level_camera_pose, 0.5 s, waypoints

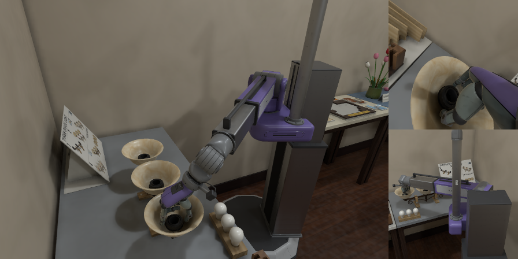R -56 585 540, 1 100 2, -98 1 -20, 36, tips 15 9 122, 16 85 123, 7 34 76, -8 29 69, -17 31 60. Base. Camera 726, 1 44 90, 100 -1 0
R486646385501600502402501480036t500500500i500500500m500500500r500500500l500500500 B500500500

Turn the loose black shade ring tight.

R486646385500600500474500404036t500501500i499499500m500503511r500502506l500500508
